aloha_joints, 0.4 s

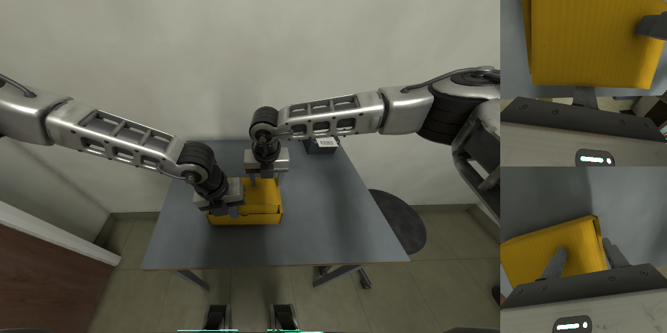R joints 91 19 -107 97 -96 78 -100, 426 -52 901, 6 -9 -99, -3 -100 9, 68. L joints 97 30 -120 121 -99 48 -88, 329 43 885, 0 -27 -96, 1 -96 27, 0. Torso joints 438. Base. Head 0 48. Camera 118 0 1309, 67 0 -74, 0 -100 0
[1.697, 0.529, -2.103, 2.110, -1.726, 0.836, -1.540, 0.00, 1.585, 0.324, -1.862, 1.685, -1.668, 1.364, -1.737, 0.61, 0.438, 0.000, 0.000, 0.000, -0.001, 0.837]

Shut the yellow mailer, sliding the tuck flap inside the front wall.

[1.737, 0.618, -2.117, 2.227, -1.757, 0.855, -1.512, 0.00, 1.557, 0.311, -1.886, 1.672, -1.693, 1.348, -1.728, 0.62, 0.438, 0.000, 0.000, 0.000, -0.001, 0.836]
